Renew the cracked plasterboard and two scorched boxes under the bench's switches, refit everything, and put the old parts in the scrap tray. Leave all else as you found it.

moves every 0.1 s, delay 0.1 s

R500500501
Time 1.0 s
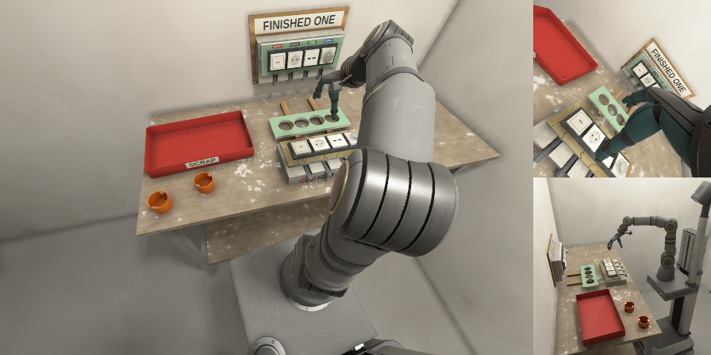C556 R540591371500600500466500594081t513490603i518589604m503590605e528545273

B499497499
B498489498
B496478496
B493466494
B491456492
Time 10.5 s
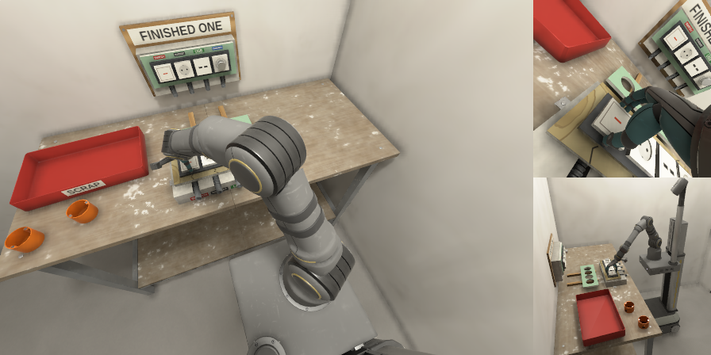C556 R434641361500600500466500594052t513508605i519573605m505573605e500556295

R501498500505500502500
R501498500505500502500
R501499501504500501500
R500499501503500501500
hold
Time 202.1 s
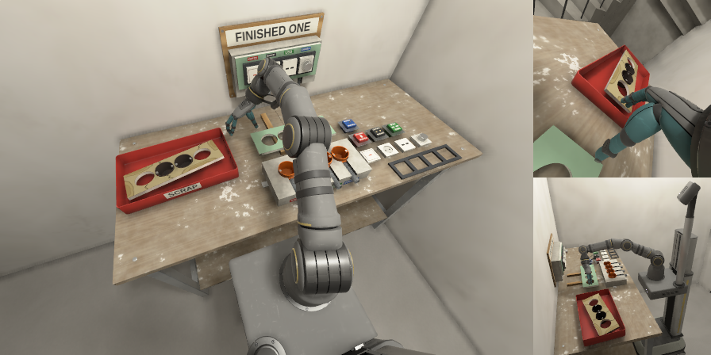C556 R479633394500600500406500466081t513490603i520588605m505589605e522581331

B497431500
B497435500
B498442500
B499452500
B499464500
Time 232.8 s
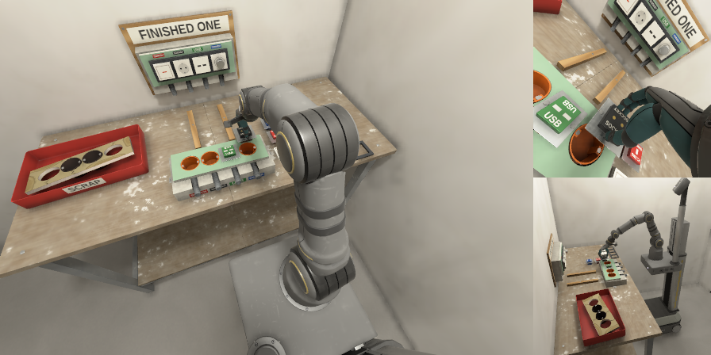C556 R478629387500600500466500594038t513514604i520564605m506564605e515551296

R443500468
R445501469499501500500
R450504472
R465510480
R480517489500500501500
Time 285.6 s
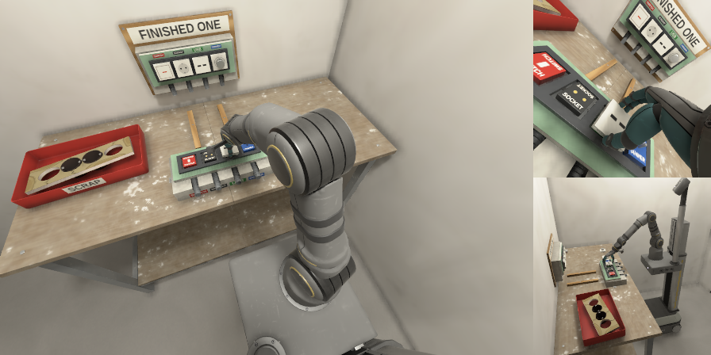C556 R466638376492599507468491594053t513507604i520572605m506572605e513550292

R496501503
R498502502
R499502502500500501500
R500502502
R502501502500500499500
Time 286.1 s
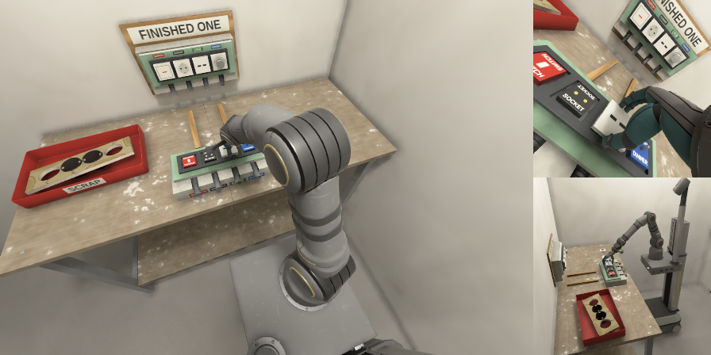C556 R465638376492599506468491594053t513506604i519572605m505572605e512550293

R503501502501500498500
R503501499501500497500
R503501496501499497500
R502501495500500497500
R500502497499500496500t501539490i499480497
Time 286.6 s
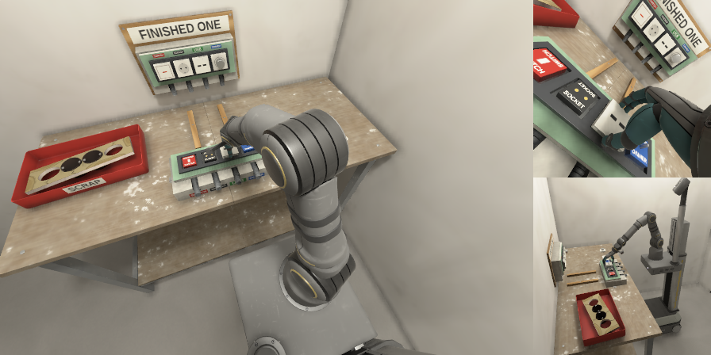C556 R466639376495600507467491594053t513507604i520572605m506572605e512550292

R499502498498500496500
R499503499497499497500
R500503500496499498500
R501503502496500499500
R501502502497500499500
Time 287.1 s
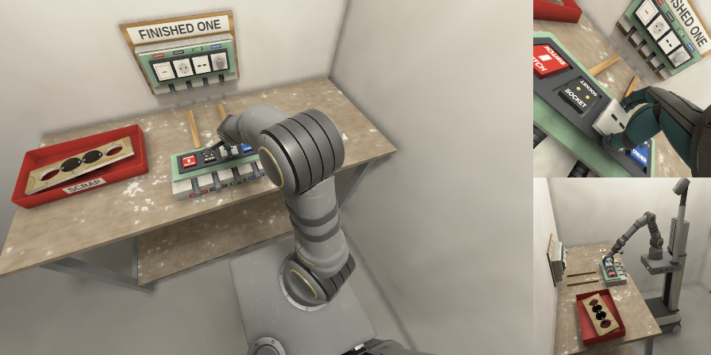C556 R466639376498600505467495594053t513507605i520572605m505573605e511551292

R500502501498500499500
R500501501
hold
hold
hold
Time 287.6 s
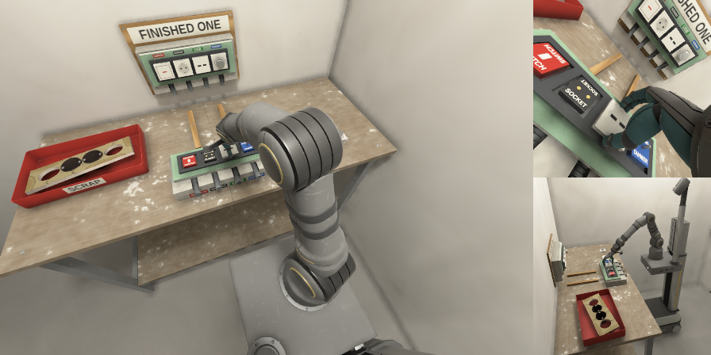C556 R465640376500600502467498594053t513507604i520572605m506573605e511551294

hold
Rt500520498i499489500m500489499
Rt500501500i500500501m500499500
Rt500499500i500501500m500501500
Rt500499500i500501500m500501500
Rt500499500i500502500m500502500
Rt500498500i500502500m500502500
Rt500491499i500508500m500508500
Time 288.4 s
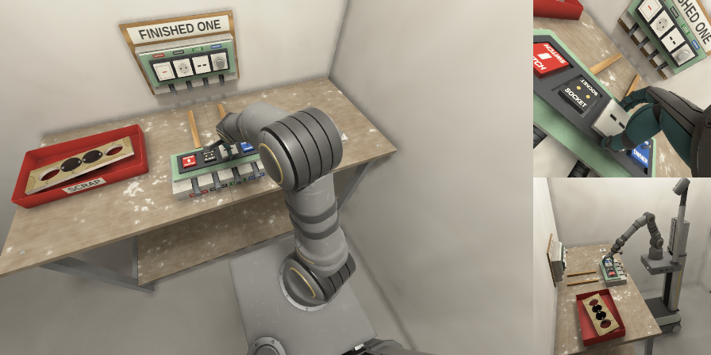C556 R466640376500600502467498594058t513504604i520575606m506575605e511551294

Rt500493500
Rt500496500i500503500m499504500
Ri500498500m499499500
Rt500502500
hold
R502491501
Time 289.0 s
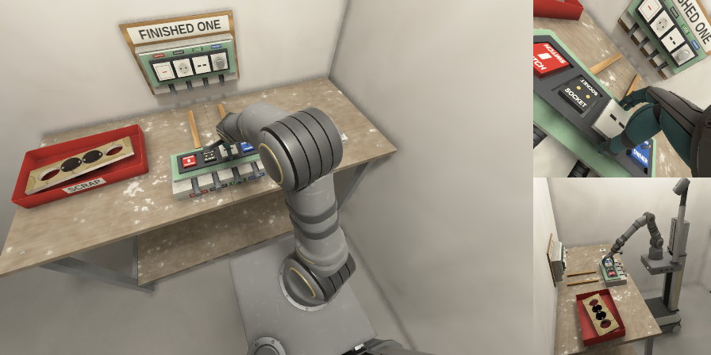C556 R466640376500600502467498594069t513498604i520579606m505580605e511551294

R505476502
R518467505
R537470510499500500500
R555481515
R565491518
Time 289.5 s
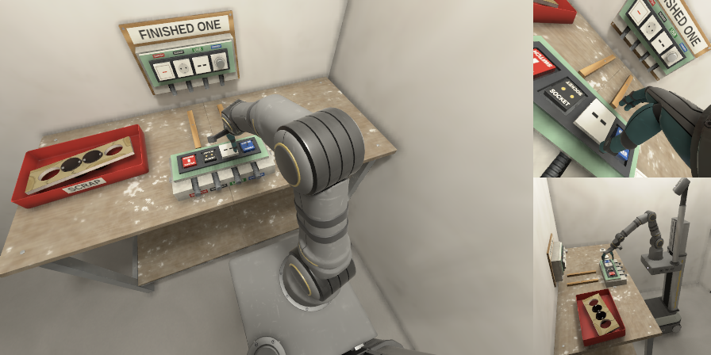C556 R473631378500600502467498594068t513499604i520579606m505580605e516549292

R568496519
R569499519
R568500519
R568500519499500499500
R568501519
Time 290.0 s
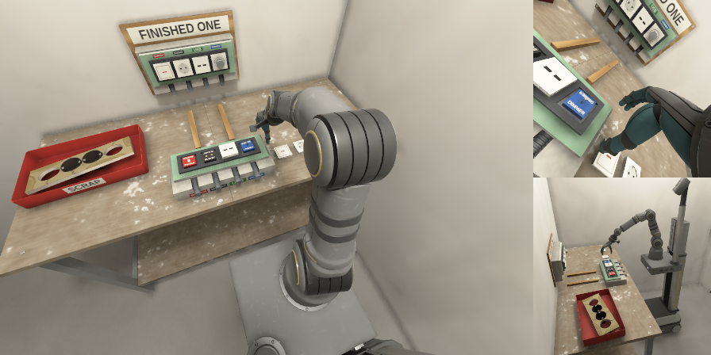C556 R500629386499600501467499594068t513499604i520579606m505580605e524548292

R568503518
R567510518
R564520517
R554532515
R540544511
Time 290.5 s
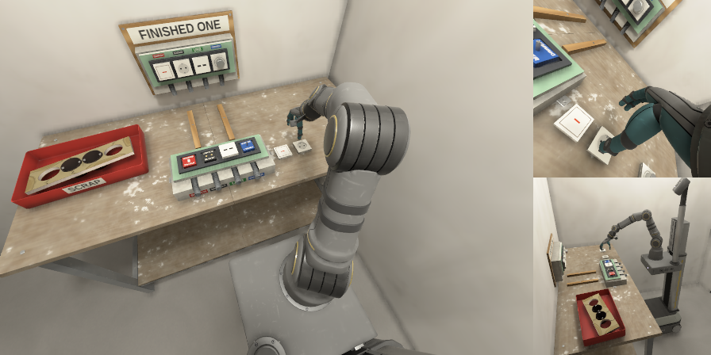C556 R528633393500600500467500594068t513499604i520579606m505580605e532551298

R525547507
R512542504500500500500
R505529501
R500516500
hold
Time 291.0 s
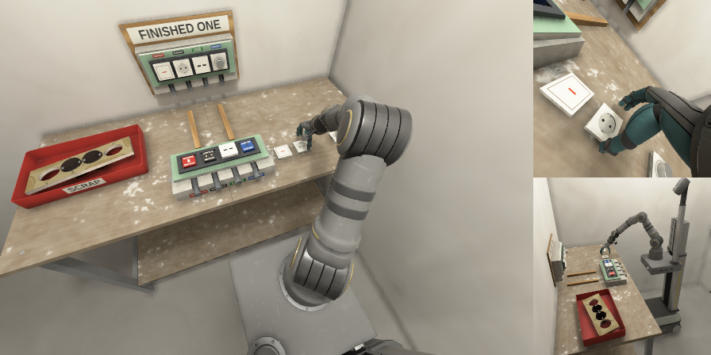C556 R537649395500600500467500594068t513499604i520579606m505580605e540558308

hold
hold
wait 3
R500507503500499500500
R499514505500498500500
R499518505
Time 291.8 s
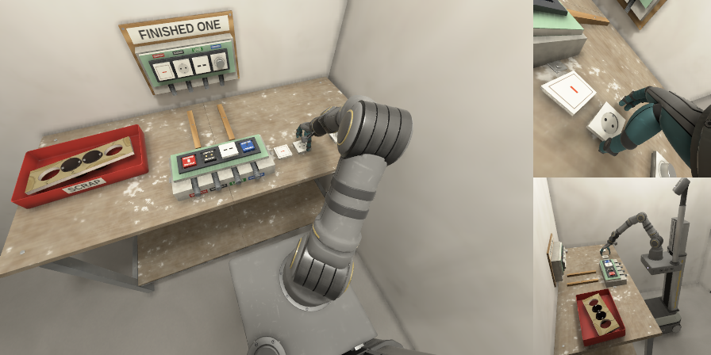C556 R537651395500600500467500594068t513499604i520579606m505580605e541558309

R499517503
R499511501500499500500
hold
hold
hold
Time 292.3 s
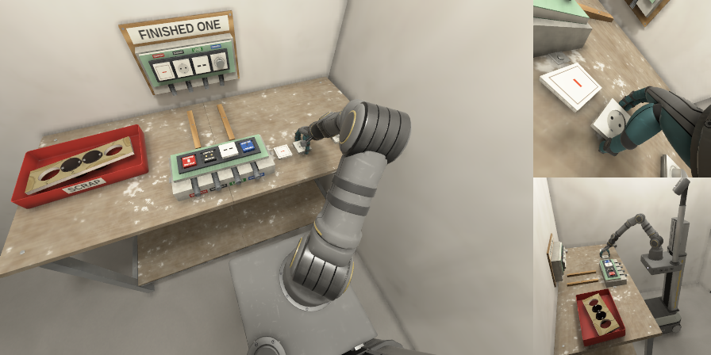C556 R536657397500600500465500594068t513499604i520579606m505580605e543562312

Rt500504500i500499500m500498500
Rt500506500i500497500m500495500
Rt500506500
Rt500506500i500497500m500495500
Rt500505500i500497500m500495500
Rt500501500i500497500m500499500
Ri500497500
Rt500508500i500499500m500497499
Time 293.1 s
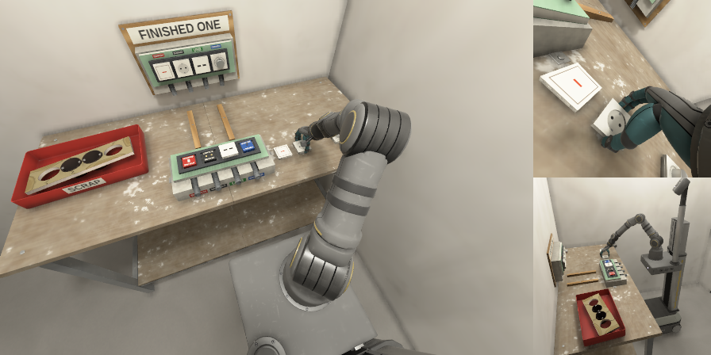C556 R536657397500600500465500594057t513506604i520575606m505575606e544562312

Rt501523497i499492500m500489498
Rt502536492i499484499m500483496
Rt503538490i498481499m500480496
Rt503538489i498479498m500478495
Rt503538489
hold
Ri499480498
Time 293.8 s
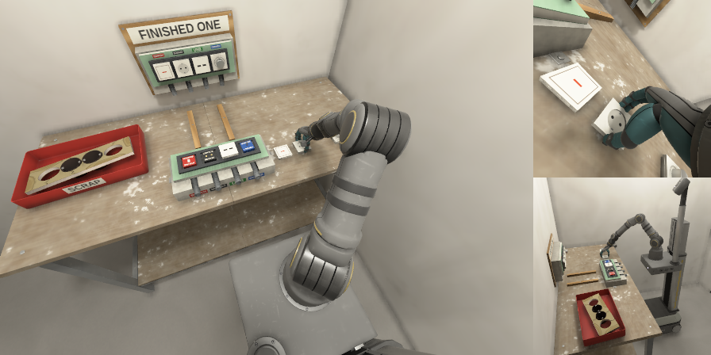C556 R536657397500600500465500594053t513509604i520574606m506574605e544562312

hold
R500497500
R500484500
R498468500
R492452498
R484444496
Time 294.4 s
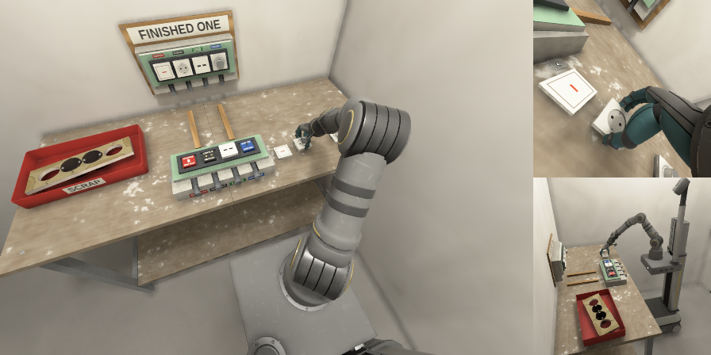C556 R536653397500600500465500594053t513509605i520574606m506574605e542560310

R471446491
R459454488
R448467484
R441478483
R438488481
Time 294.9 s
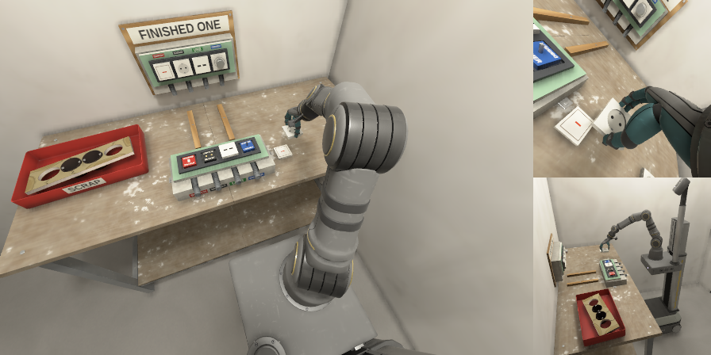C556 R521632392500600500465500594053t513509605i520574606m506574605e532551299

R437494481
R436497481
R436499481
R436500480499501500500
R436500481
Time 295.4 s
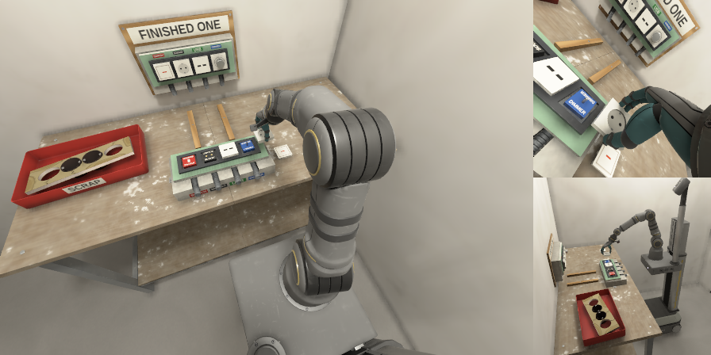C556 R495629384500600500465500594053t513509605i520574606m506574605e524549292

R436500481
R436500481
R436499481
R436499481
R439501481
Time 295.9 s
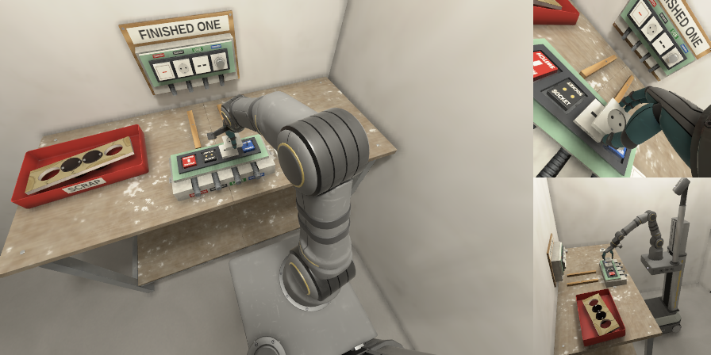C556 R468629376501600499465501594053t513509605i520574606m506574605e516549291

R445503483
R461509488
R477514493
R491512498501500501500
hold
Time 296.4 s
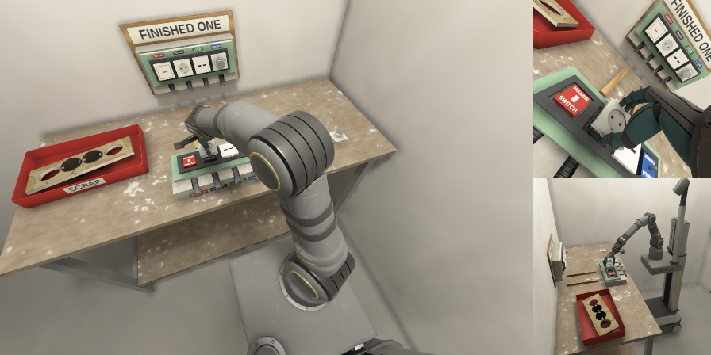C556 R449632370501600499466501594053t513509605i520574606m506574605e508552293

R500502500
hold
hold
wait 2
R503499499501500504500
R505500498502500507500
